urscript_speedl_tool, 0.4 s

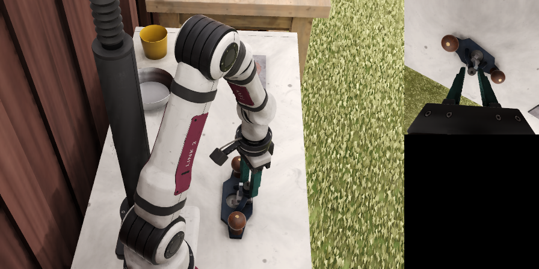R 85 911 638, -1 100 0, -43 0 90, 30. Camera 982, -1 76 65, 100 2 0

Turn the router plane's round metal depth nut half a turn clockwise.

speedl(in_tool([0.000, 0.000, 0.001, 0.00, 0.00, 0.00]), a=5)
rq_move(208)
